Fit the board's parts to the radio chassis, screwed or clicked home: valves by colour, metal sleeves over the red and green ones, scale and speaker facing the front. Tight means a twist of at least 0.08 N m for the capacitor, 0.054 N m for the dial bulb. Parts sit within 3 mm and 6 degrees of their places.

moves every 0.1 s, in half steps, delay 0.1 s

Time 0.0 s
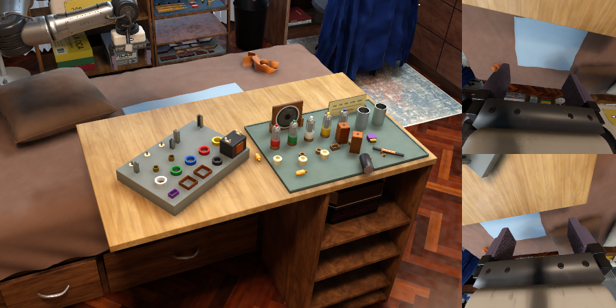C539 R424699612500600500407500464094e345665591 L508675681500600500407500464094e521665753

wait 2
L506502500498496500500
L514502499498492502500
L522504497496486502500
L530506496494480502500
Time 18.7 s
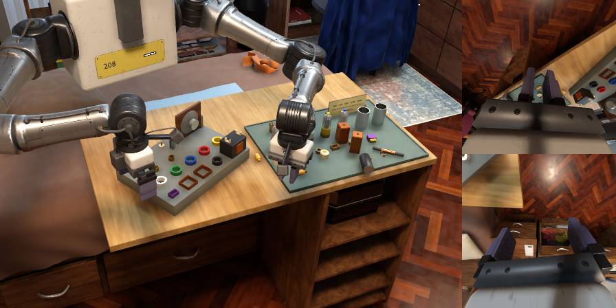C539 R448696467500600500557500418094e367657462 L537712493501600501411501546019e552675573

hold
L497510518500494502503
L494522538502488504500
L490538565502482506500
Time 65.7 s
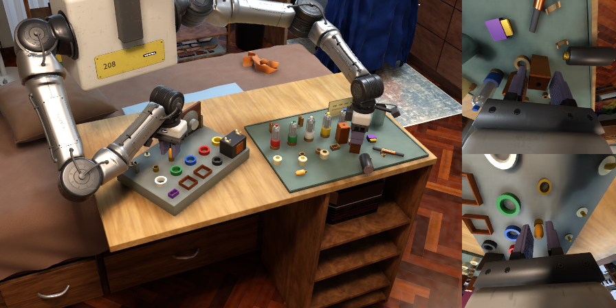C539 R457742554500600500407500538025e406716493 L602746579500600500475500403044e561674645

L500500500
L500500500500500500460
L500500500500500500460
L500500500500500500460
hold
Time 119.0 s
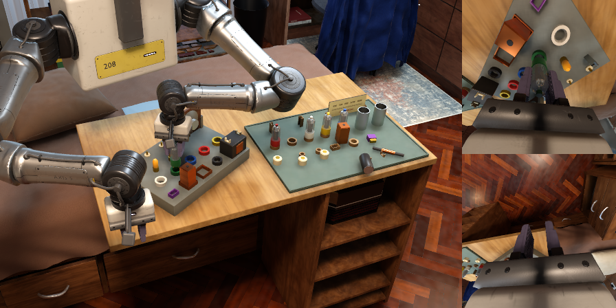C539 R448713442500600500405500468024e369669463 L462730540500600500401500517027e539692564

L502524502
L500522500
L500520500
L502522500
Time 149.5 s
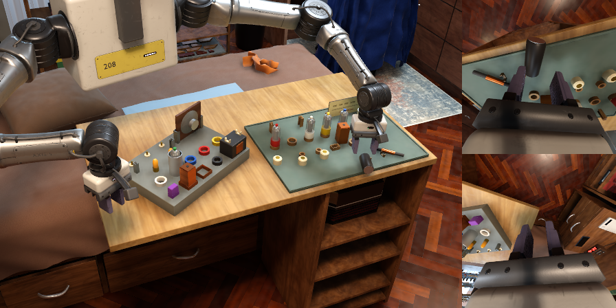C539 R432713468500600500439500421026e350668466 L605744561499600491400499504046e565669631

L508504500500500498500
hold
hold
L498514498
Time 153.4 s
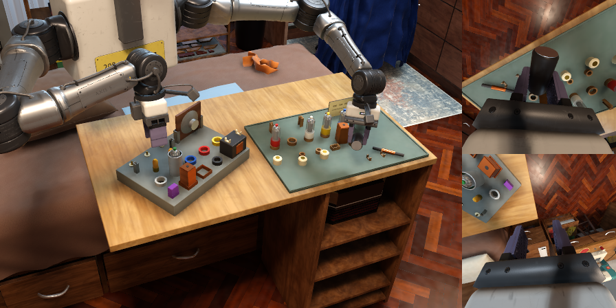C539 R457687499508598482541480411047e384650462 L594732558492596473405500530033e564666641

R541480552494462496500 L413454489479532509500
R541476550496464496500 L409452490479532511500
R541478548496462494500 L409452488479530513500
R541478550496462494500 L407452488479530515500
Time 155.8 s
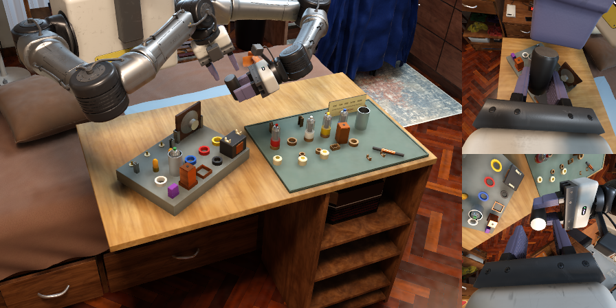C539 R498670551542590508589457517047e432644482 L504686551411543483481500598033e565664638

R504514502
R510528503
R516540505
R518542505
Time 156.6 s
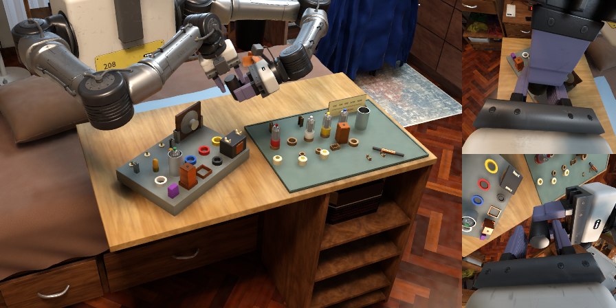C539 R503680552543590508588456517047e434650483 L504687551412543483481500598033e565664638

hold
R500500500500500500460
R500500500500500500460
R500500500500500500460
hold
R500500500500500500460
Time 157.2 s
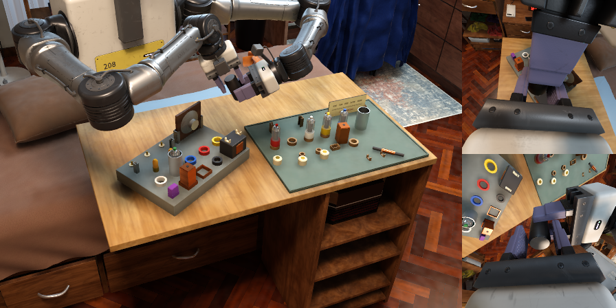C539 R503680552543590508588456517040e434650483 L504687551412543483481500598033e565664638

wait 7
L500500500500500500514
hold
hold
hold
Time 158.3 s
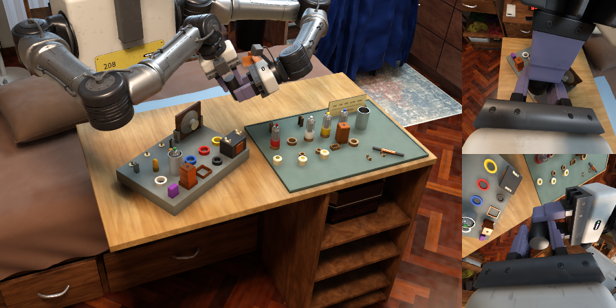C539 R503681552543590508588456517032e434650483 L504687551412544483481500598033e565664638

hold
hold
hold
hold
L522488505
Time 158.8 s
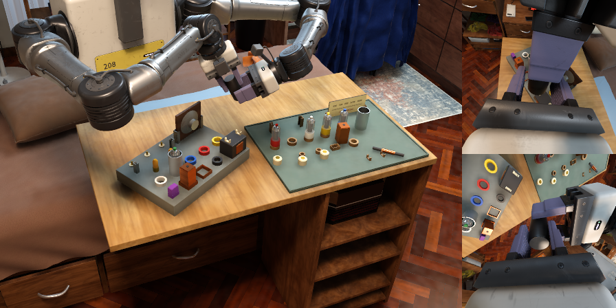C539 R503681552543590508588456517032e434650483 L504687551412544483481500598047e565664638

L547480509
L571482508500498496500
R500502502 L582496501501496490494
R496518500500494504500 L594522490505492478500
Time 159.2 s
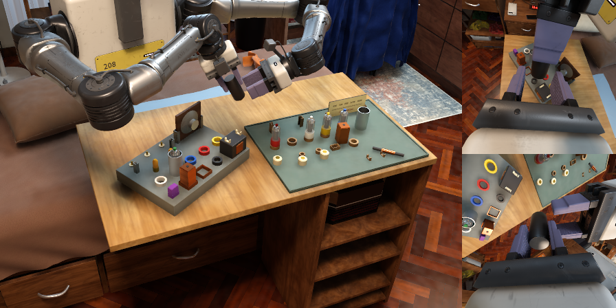C539 R503681552543590508588456517032e434650483 L514684553412545482480500598047e564662641

R494538500499486510500 L599548480508488469500
R490560501495476516500 L601564476510486465500
R488576501493470518500 L601566480512486463500
R486584501493468518500 L596566492512486463500e503494488
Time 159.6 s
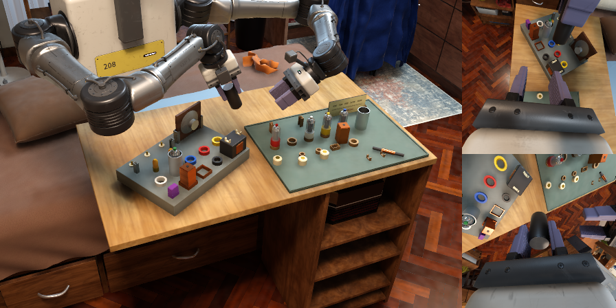C539 R501690552534593511589464529032e434653483 L534693549425563479473500596041e564662641

R486584501491468519500 L586566505512486463500
R484584501489468519500 L574564523514484463500
R484586499489468521500 L561562540514484465500
R484586497489466519500 L548560559516486465500
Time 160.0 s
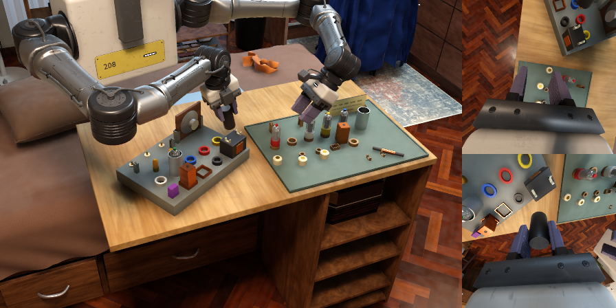C539 R498707552519598511583478551032e436661485 L551706551446581479463500593041e565662641

R486584499487466517500 L537558574516486465500
R488574499485468515500 L526556589516486465500
R488564499485470515500 L518554601518486467500
R482548499489478511500 L515552607518486469500
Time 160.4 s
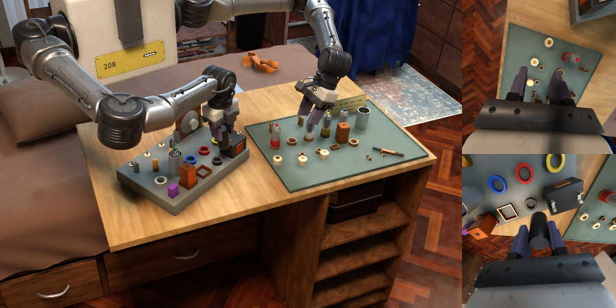C539 R495724552505600504571493570032e439667488 L558718567469594484454500589041e561660652

R476534498492486506500 L515552605518486469500
R482516497496492504500 L518546593518486471500
R492506499 L523540577516488475500
R500500498500500500500 L532532556513492481500
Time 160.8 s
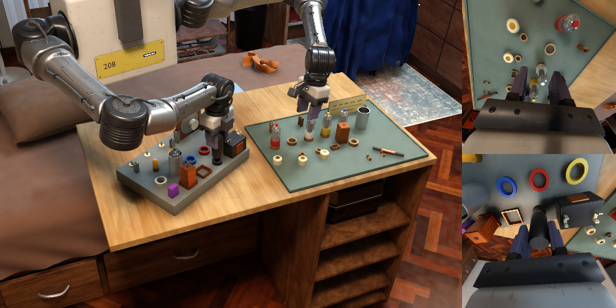C539 R491730551500600500564500577032e440669490 L562728587491599494445500583041e555656665

L530524538511494487500
L519514519
hold
L502500500500500498500
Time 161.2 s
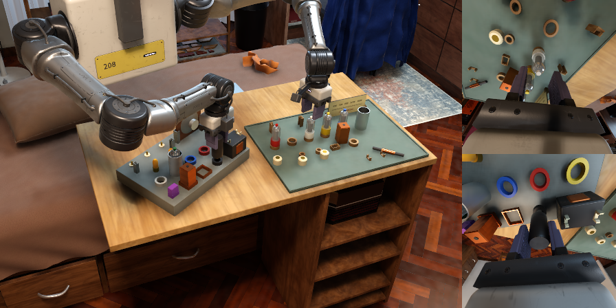C539 R491730551500600500564500577032e440669490 L567732594499600500442499581041e554655668

hold
hold
R500506502e504496504
R500512504
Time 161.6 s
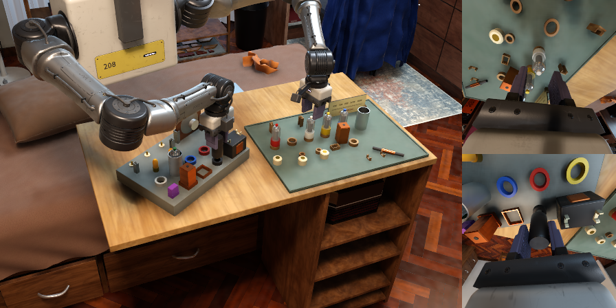C539 R492730551500600500564500577032e440669490 L567732594500600500442500581041e554655668

R500514502
R500512502
R500508500
hold
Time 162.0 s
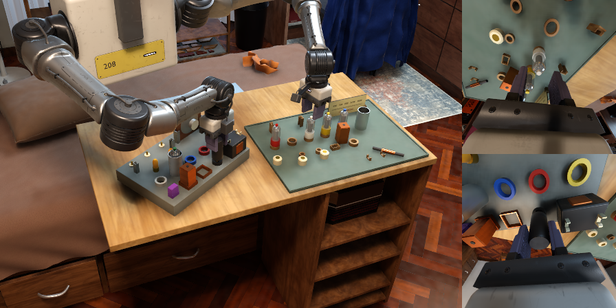C539 R492733552500600500564500577033e440670490 L567732594500600500442500581041e554654668

hold
R500502500500530500500
R500502500500560500500
R500502500500588500500
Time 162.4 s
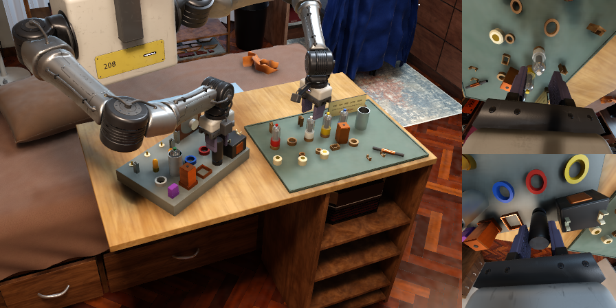C539 R492733552500600500574500568032e440670490 L567732594500600500442500581041e554654668

R500502500500604500500
R500502500500612500500
R498502500500614500500
R498502500500616500500
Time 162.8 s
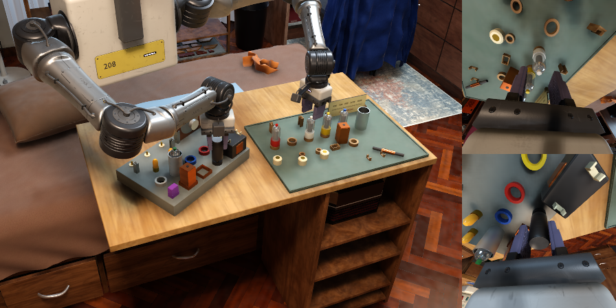C539 R492733552500600500600500502032e439675490 L567732594500600500442500581041e554654668

R498502500500616500500e494522502
R498502500500614500500 L498500500
R496502500500614500500
R496502500500614500500
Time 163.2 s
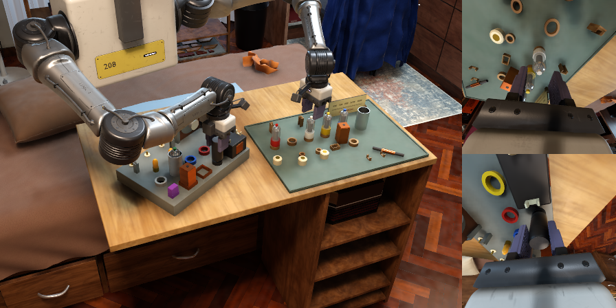C539 R492733552500600500570500429032e437680491 L567732594500600500442500581041e554654668

R496502500500614500500
R496502500500614500500
R496502500500614500500
R494502502500614500500
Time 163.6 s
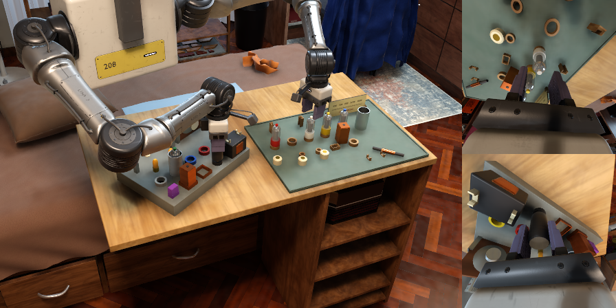C539 R492733551500600500497500400032e435688492 L567732594500600500442500581041e554654668

R494502502500614500500
R494502502500614500500e489538515
R496502502500614500500e495520508
R496502504500614500500e498508504
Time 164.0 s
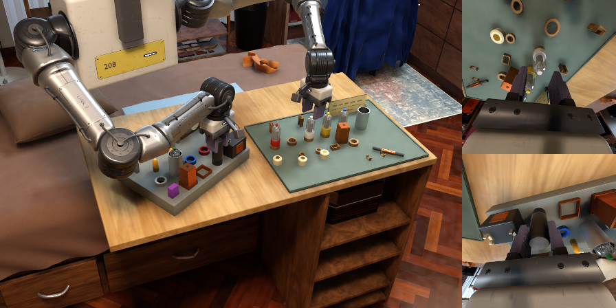C539 R492733551500600500426500433032e433696495 L567732594500600500442500581041e554654668

R496502504500614500500e500502502
R496502504500614500500e498506502
R496502504500610500500
R498502504500592500500
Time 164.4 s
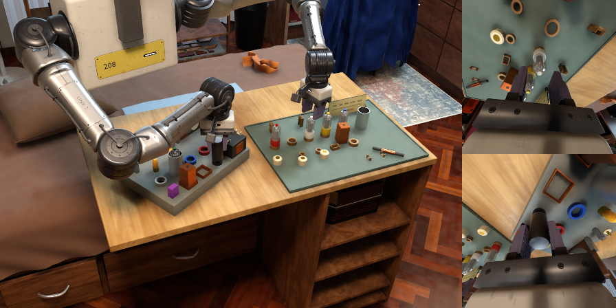C539 R492733551500600500400500507032e432697496 L567732594500600500442500581041e554654668

R498502504500568500510
R498502504500538500500e498510506
hold
hold
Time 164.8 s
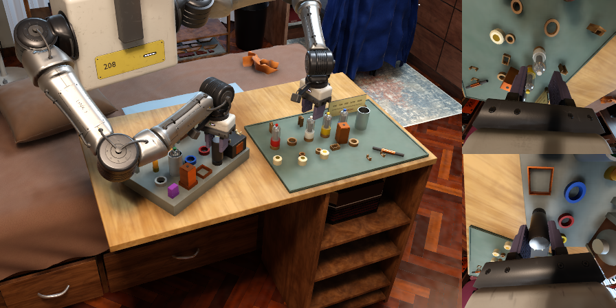C539 R492733551500600500412500547032e431702498 L567732594500600500442500581041e554654668

hold
hold
R500498500500494500500
R500500500500472500500
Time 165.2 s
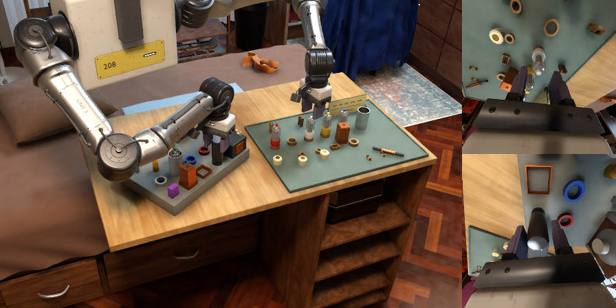C539 R491734552500600500411500546042e431701498 L567732594500600500442500581041e554655668

R500500500500444500500
R500500498500418500500
R500500500500402500500
R500500500500396500500e511458483
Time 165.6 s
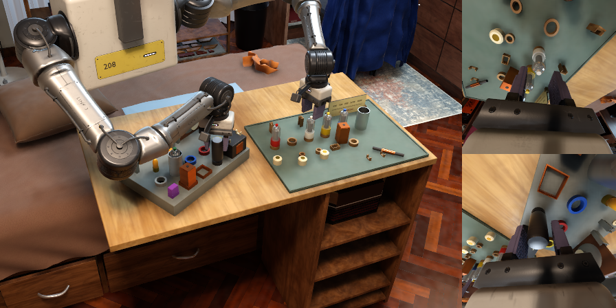C539 R491733552500600500400500504042e432698496 L567732594500600500442500581041e554655668

R500500500500392500500
R500500500500392500500
R500500500500392500500
R500498500500392502500
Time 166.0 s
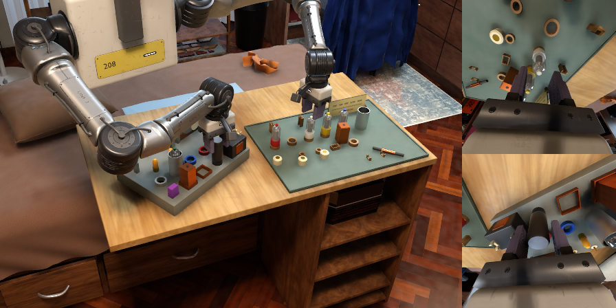C539 R491734552500600500425500434042e434690493 L567732594500600500442500581041e554654668

R500498500500392502500
R502500500500392500500e512464493
R500500500500392500500
R500500500500392500500
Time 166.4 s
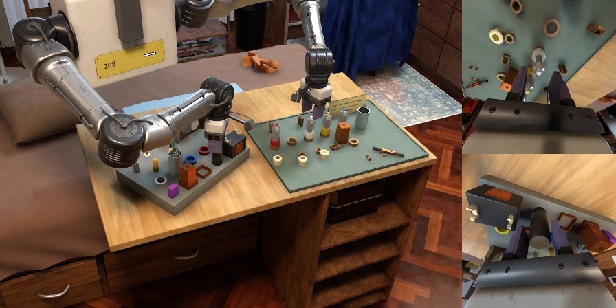C539 R492734552500600500492500400042e436683491 L567732594500600500442500581041e554654668

R500500500500392500500
R500500500500392500500
R500500500500392500500
R500500500500392502500
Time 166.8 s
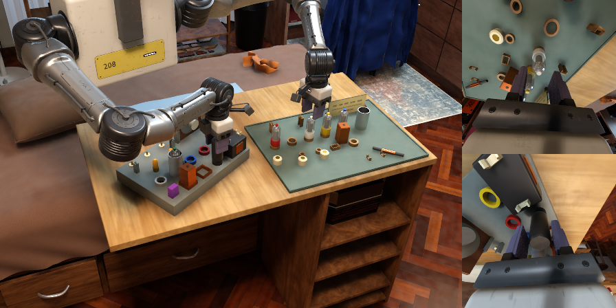C539 R492733552500600500563500423042e438678490 L567732594500600500442500581041e554654668

R500500500500394502500e510468499
R500498500500392500500
R500498500500392500500
R500500500500392500500
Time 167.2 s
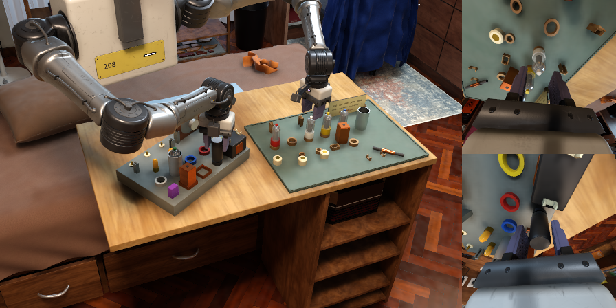C539 R491733552500600500599500488042e440672490 L567732594500600500442500581041e554654668

R500500500500392500500
R500500500500392500500
R500500500500392500500
R500500500500392500500
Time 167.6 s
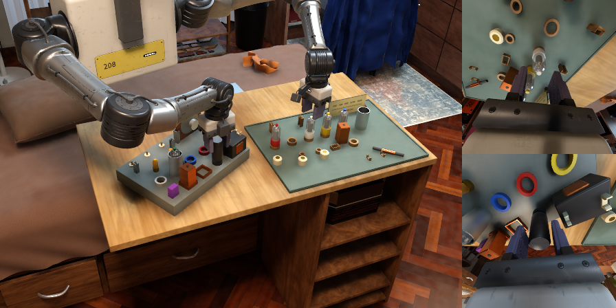C539 R491733552500600500580500560042e441668490 L567732594500600500442500581041e554654668

R500500500500392500500e504478500
R500500500500392500500
R500500500500396500500
R500500500500414502500
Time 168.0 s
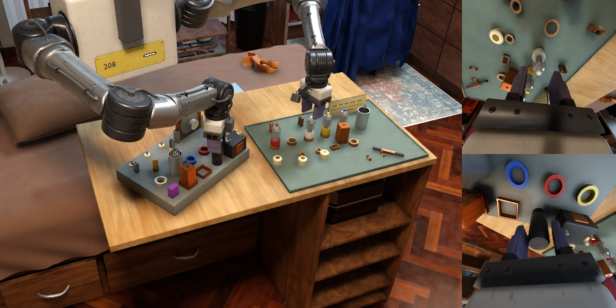C539 R492734552500600500516500599042e442664491 L567732594500600500442500581041e554655668

R500500500500438502500
R500500500500466500500
R500500500
R500500500500498500500
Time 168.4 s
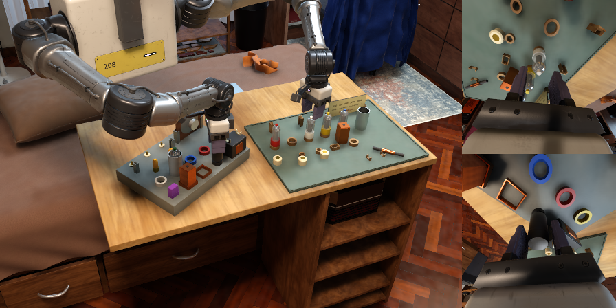C539 R491734552500600500478500598042e443662491 L567732594500600500442500581041e554655668

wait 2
R500500500500500500460
R500500500500500500460
R500500500500500500460
hold
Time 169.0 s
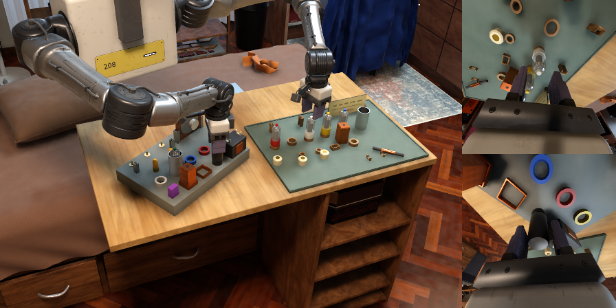C539 R491734552500600500478500598042e443662491 L567732594500600500442500581041e554655668

R500500500500500500463
hold
R500498502500504500500
R500500502500528500500
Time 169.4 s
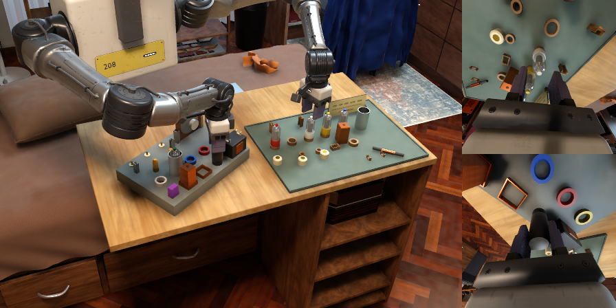C539 R492734551500600500478500598033e442662491 L567732594500600500442500581041e554655668

R500500502500556500500
R500500502500582500500e496506496
R500500502500598500500
R500500502500606500500
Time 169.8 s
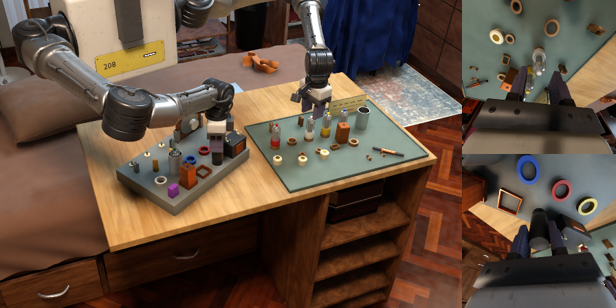C539 R492734551500600500512500599033e442664491 L567732594500600500442500581041e554655668

R500500502500608498500
R500500502500608498500
R500500500500608500500e496512498
R498500500500608500500
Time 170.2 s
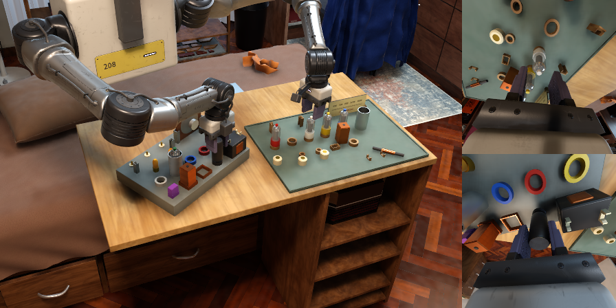C539 R492734552500600500577500564033e441667491 L567732594500600500442500581041e554654668

R498500500500608500500
R498500500500608500500
R498500500500608500500
R498500500500608500500
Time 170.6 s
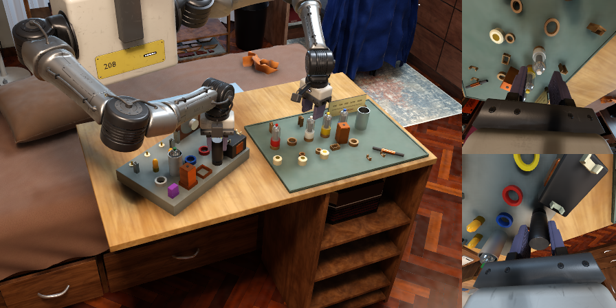C539 R492734552500600500600500492033e440671490 L567732594500600500442500581041e554654668

R498500500500608500500
R498500500500608500500
R496500500500608500500
R496500500498608500500e494522502
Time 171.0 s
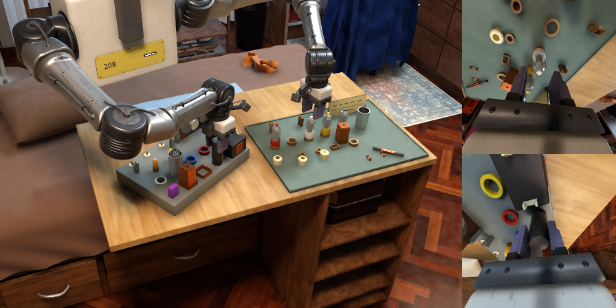C539 R492734552500600500567500425033e438677490 L567732594500600500442500581041e554654668

R496500500498608500500
R496500500500608500500
R496500502500608500500
R496500502500608500500e492528506
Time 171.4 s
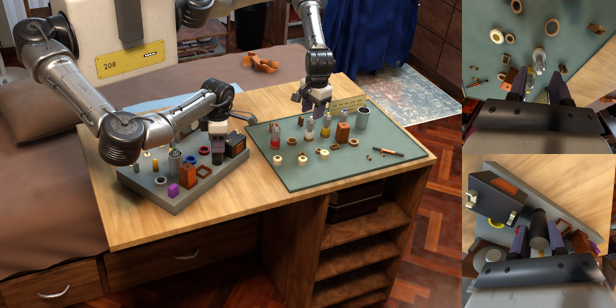C539 R492734551500600500497500400033e437682491 L567732594500600500442500581041e554654668

R496500502500608500500
R496500502500608500500
R496500502500608500500
R496500502500608500500e491534511
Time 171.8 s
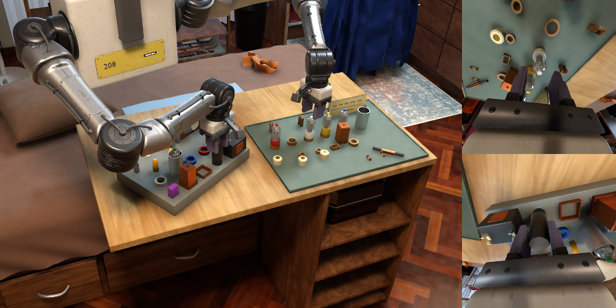C539 R492734551500600500428500430033e435689492 L567732594500600500442500581041e554654668

R496500502500608500500
R496500504500608500500
R498500504500604500500
R498500504500586500500e493528514
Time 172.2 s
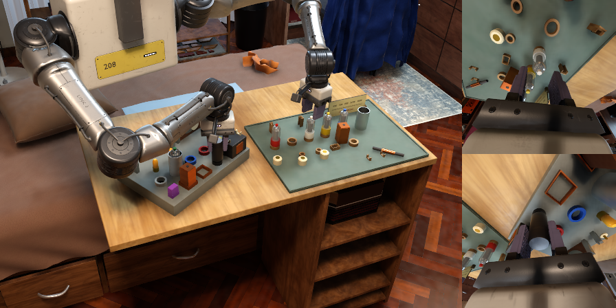C539 R492734551500600500400500500033e433696495 L567732594500600500442500581041e554654668

R498500504500564500510
R498498504500536500500
hold
hold
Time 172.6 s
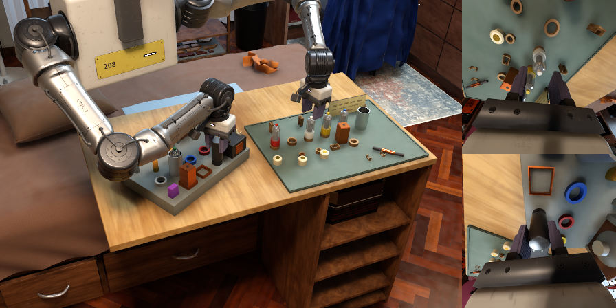C539 R492734551500600500411500546033e431701498 L567732594500600500442500581041e554654668

hold
hold
R500500498500494500500
R500500498500472500500
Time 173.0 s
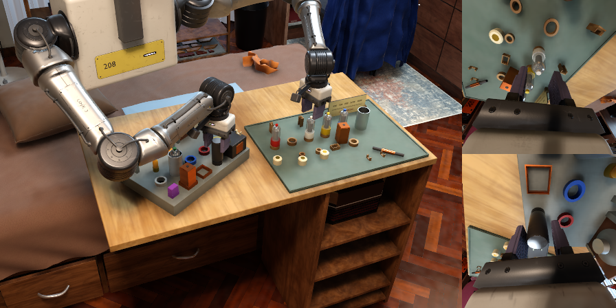C539 R491734552500600500411500546043e432701498 L567732594500600500442500581041e554654668

R500502500500444500500
R500500500500418500500
R500500500500402500500
R500500498500394500500e511458481
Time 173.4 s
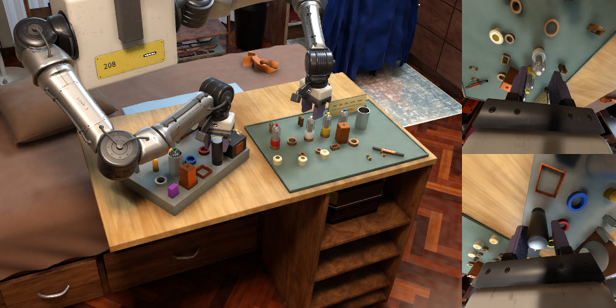C539 R492734552500600500401500513043e432698496 L567732594500600500442500581041e554654668

R500500500500392502500
R500498500500392502500
R500500500500392500500
R500500500502392500500
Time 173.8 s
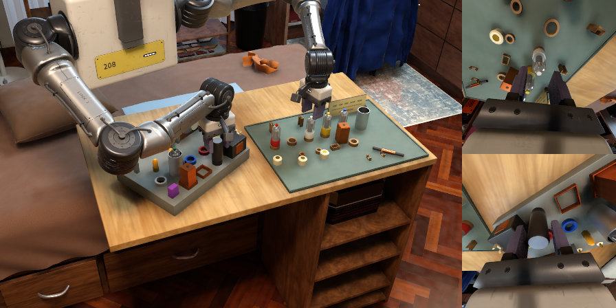C539 R491734552500600500419500441043e435690493 L567732594500600500442500581041e554655668

R500500500500392500500e509464491
R500500500500394500500
R500500500500394500500
R500500500500392502500
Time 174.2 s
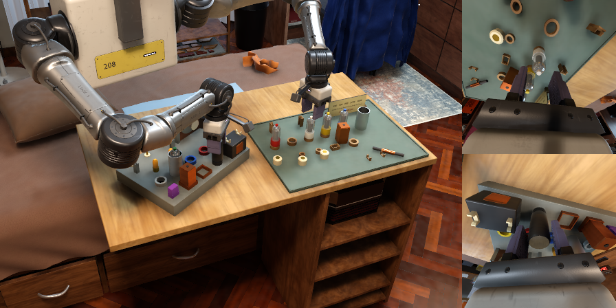C539 R491734552500600500482500402043e436683491 L567732594500600500442500581041e554654668

R500498500500392502500
R500500500500392500500e510468497
R500500500500392500500
R500500500500392500500
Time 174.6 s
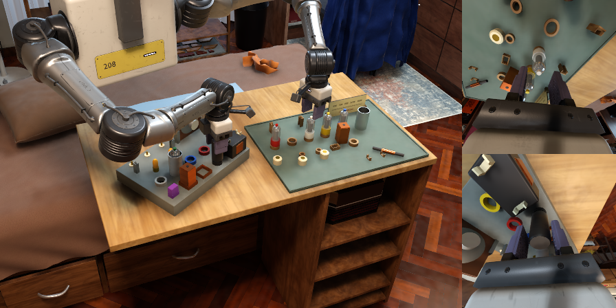C539 R491734552500600500555500417043e438677490 L567732594500600500442500581041e554654668

R502498500500392500500
R500500500500392500500
R500500500500392500500
R500500500500394500500
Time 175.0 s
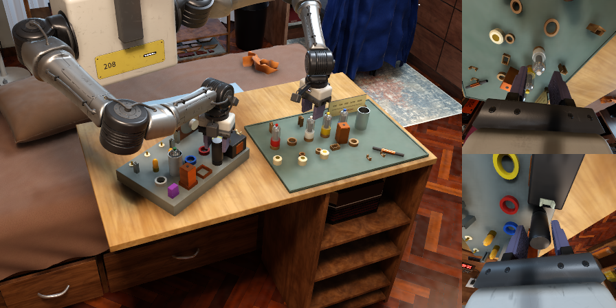C539 R492734552500600500598500479043e440672490 L567732594500600500442500581041e554654668

R500498500500392500500e508472501
R500500500500392502500
R500500500500392500500
R500500500500392500500
